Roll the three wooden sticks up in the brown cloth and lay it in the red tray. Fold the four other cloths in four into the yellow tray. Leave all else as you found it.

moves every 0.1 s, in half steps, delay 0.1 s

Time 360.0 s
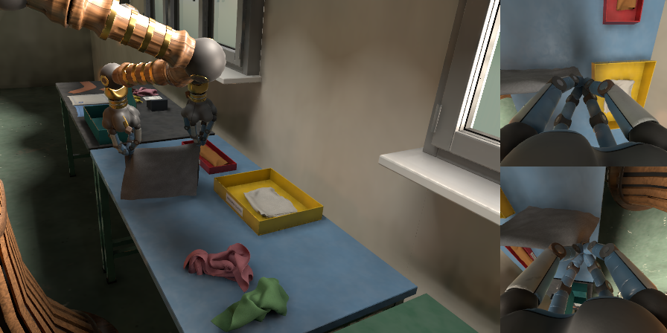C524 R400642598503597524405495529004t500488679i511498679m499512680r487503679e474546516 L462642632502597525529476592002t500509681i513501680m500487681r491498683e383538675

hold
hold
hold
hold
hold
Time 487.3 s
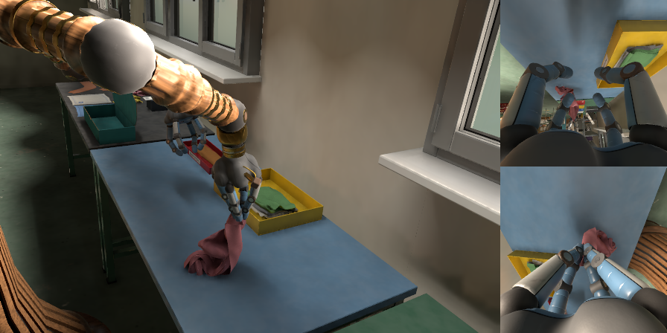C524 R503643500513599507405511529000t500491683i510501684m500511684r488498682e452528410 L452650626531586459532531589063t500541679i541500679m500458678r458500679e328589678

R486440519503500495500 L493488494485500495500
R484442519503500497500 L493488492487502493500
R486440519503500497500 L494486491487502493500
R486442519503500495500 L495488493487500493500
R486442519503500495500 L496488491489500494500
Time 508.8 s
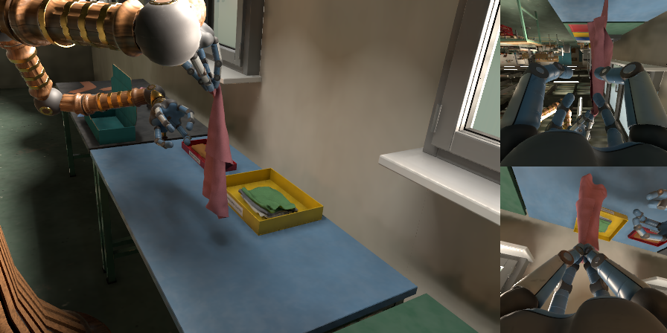C524 R476567547537591520497479598001t500491683i510501684m499511684r488498682e467521432 L448622585546525415554568549063t500541679i541500679m500458678r458500679e312617648

hold
hold
hold
hold
hold
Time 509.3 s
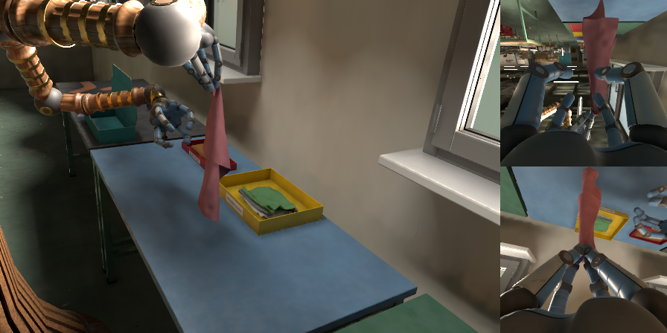C524 R476567547537590520498479598001t500491683i509501684m499511684r488498682e467521432 L448622585546525415554568549063t500541679i541500679m500458678r458500679e312617648

hold
hold
hold
hold
hold
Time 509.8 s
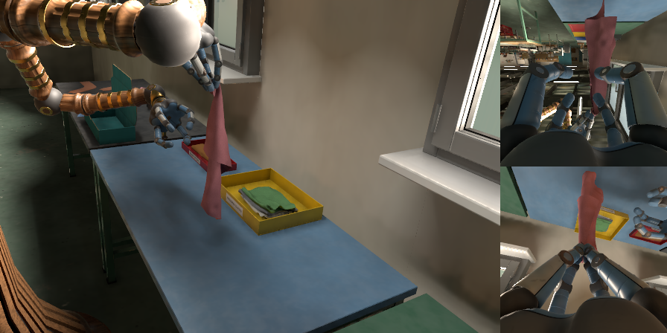C524 R476567547537590520498479598001t500491683i509501684m499511684r488498682e467521432 L448622585546525415554568549063t500541679i541500679m500458678r458500679e312617648

hold
hold
hold
hold
hold
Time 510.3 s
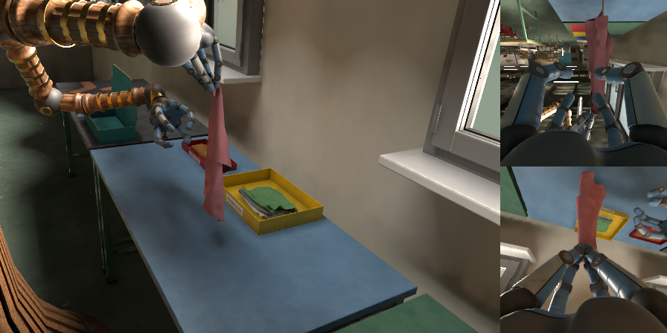C524 R476567547537590520498479598001t500491683i509501684m499511684r488498682e467521432 L448622585546525415554568549063t500541679i541500679m500458678r458500679e312617648

hold
hold
hold
hold
hold
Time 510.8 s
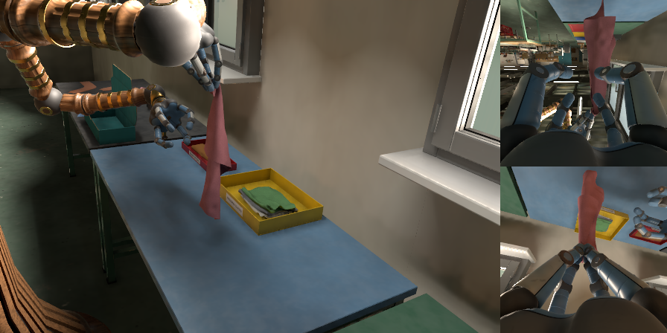C524 R476567547537590520498479598001t500491683i509501684m499511684r488498682e467521432 L448622585546525415554568549063t500541679i541500679m500458678r458500679e312617648

hold
hold
hold
hold
hold
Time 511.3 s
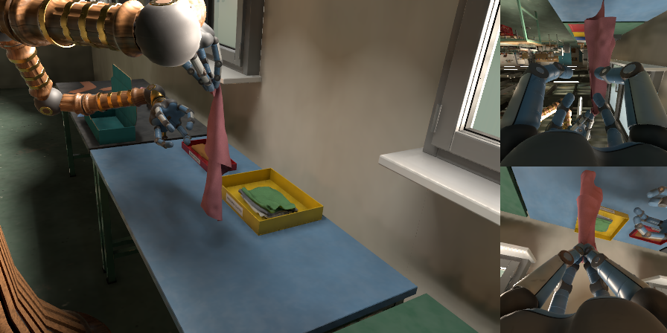C524 R476567547537591520498479598001t500491683i509501684m499511684r488498682e467521432 L448622585546525415554568549063t500541679i541500679m500458678r458500679e312617648

hold
hold
hold
hold
hold
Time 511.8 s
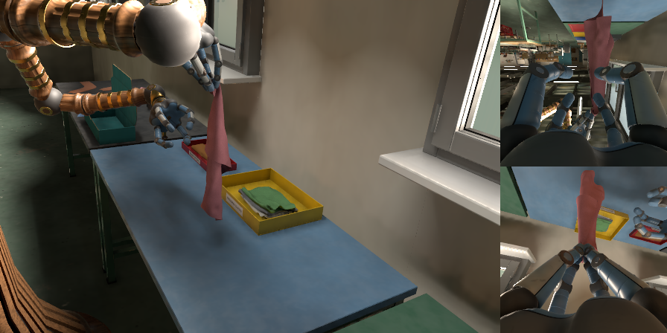C524 R476567547537590520498479598001t500491683i509501684m499511684r488498682e467521432 L448622585546525415554568549063t500541679i541500679m500458678r458500679e312617648

hold
hold
hold
hold
hold
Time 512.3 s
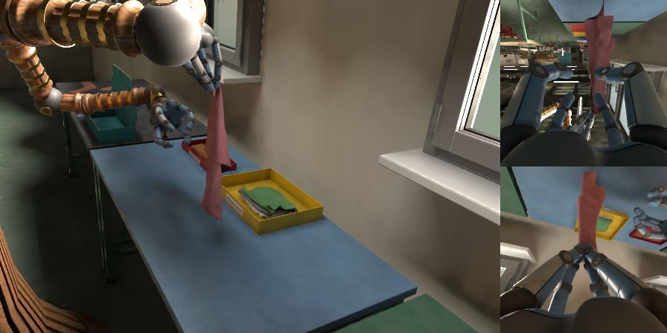C524 R476567547537590520498479598001t500491683i509501684m499511684r488498682e467521432 L448622585546525415554568549063t500541679i541500679m500458678r458500679e312617648

hold
hold
hold
hold
hold
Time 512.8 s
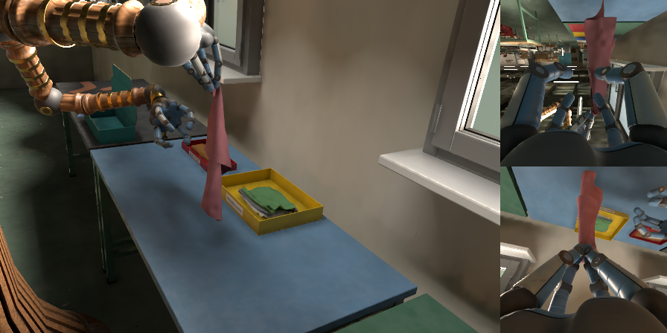C524 R476567547537590520498479598001t500491683i509501684m499511684r488498682e467521432 L448622585546525415554568549063t500541679i541500679m500458678r458500679e312617648

hold
hold
hold
hold
hold
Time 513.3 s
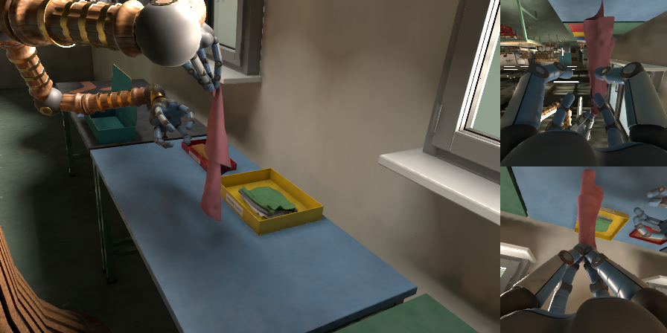C524 R476567547537590520498479598001t500491683i509501684m499511684r488498682e467521432 L448622585546525415554568549063t500541679i541500679m500458678r458500679e312617648

hold
hold
hold
hold
hold
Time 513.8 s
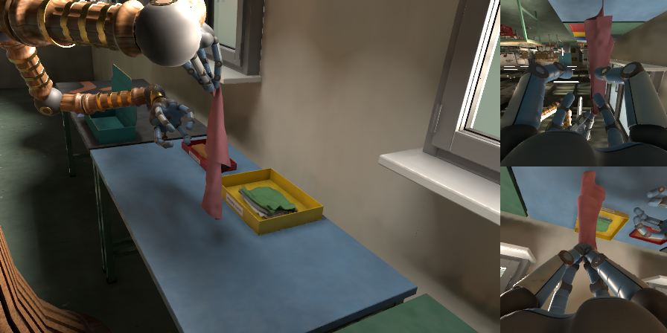C524 R476567547537590520498479598001t500491683i509501684m499511684r488498682e467521432 L448622585546525415554568549063t500541679i541500679m500458678r458500679e312617648

hold
L503510503500502502500
L511524504500504502500
L521534507498508502500
L527542508498508502500e547490512
L527544508500508502500
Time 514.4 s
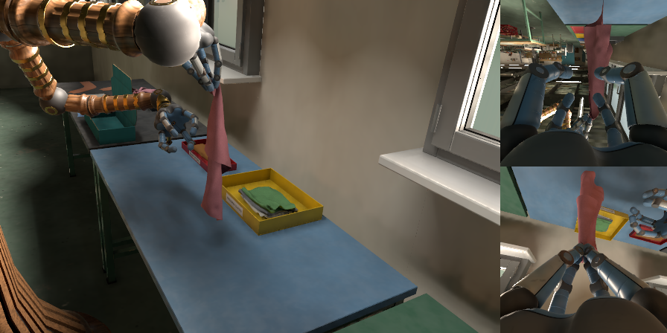C524 R476567547537590520498479598001t500491683i509501684m499511684r488498682e467521432 L452628586542524412555570546063t500541679i541500679m500458678r458500679e317617648

L525542507500508502500
L523540505500508502500
L523540505500508502500
L525540505500508502500
L526540503500508502500
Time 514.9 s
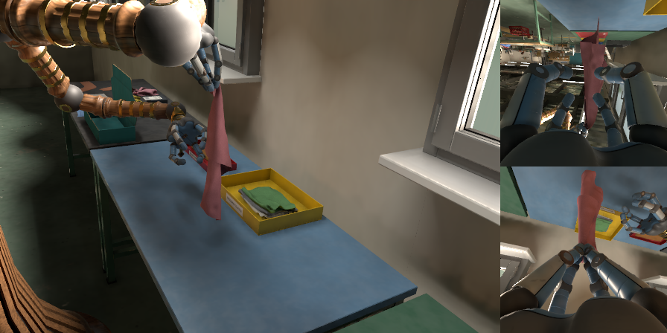C524 R476567547537590520498479598001t500491683i509501684m499511684r488498682e467521432 L459640588533524409558571540063t500541679i541500679m500458678r458500679e330614650

L527538498500508502500e563478503
L531536490502508500500
L534536483502506500500
L532534474500506502500
L523528468500506502500
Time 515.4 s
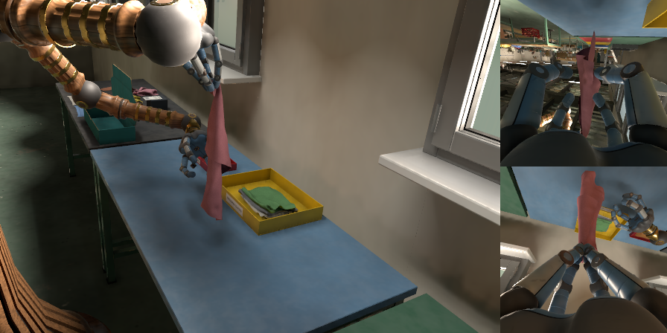C524 R476567547537591520498479598001t500491683i509501684m499511684r488498682e467521432 L469651585524524406560573534063t500541679i541500679m500458678r458500679e348609649

L516522463
L511516459502500500500
L509514457e526496483
L507510457500500500500e522496484
L504506460e516502483
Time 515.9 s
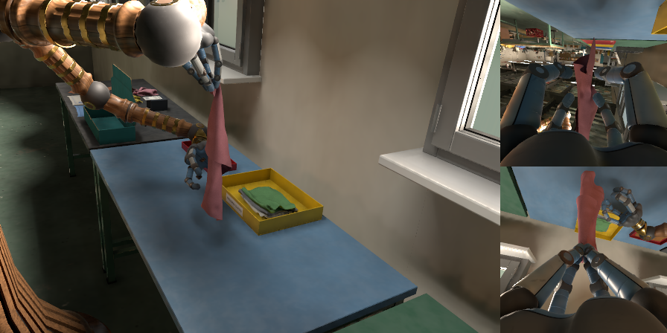C524 R476567547537590520498479598001t500491683i509501684m499511684r488498682e467521432 L473657574521524405560573532063t500541679i541500679m500458678r458500679e358607643

Re502496502 L502504470e509502486
R496498501 L498502479e508500490
L496500489
L497498497
hold
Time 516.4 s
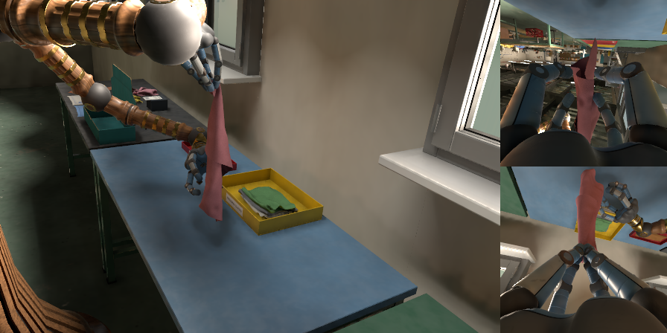C524 R476567547537590520498479598001t500491683i509501684m499511684r488498682e467521432 L474658567521524405560573532063t500541679i541500679m500458678r458500679e360608640

hold
hold
hold
hold
hold
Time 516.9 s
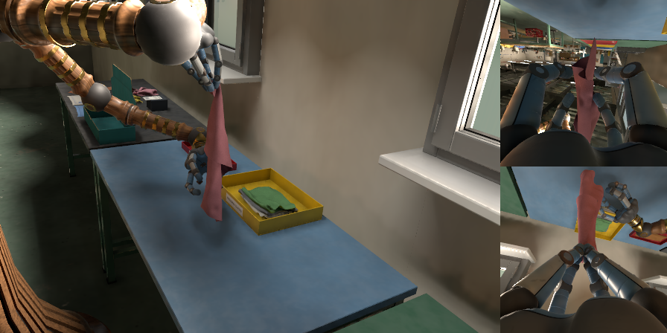C524 R476567547537591520498479598001t500491683i509501684m499511684r488498682e467521432 L475658568521524405560573532063t500541679i541500679m500458678r458500679e360608640

hold
hold
hold
hold
hold
